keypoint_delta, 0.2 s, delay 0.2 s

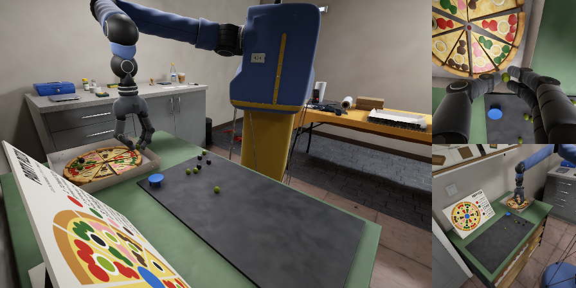R -281 302 665, 0 100 -1, 70 0 71, 9, tips 0 -16 176, 15 15 178, -15 16 178. Base. Camera 394, 1 41 91, 100 -2 0

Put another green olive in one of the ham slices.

R403500519500500504495501496t500501500i500498499m500500500 B500500500
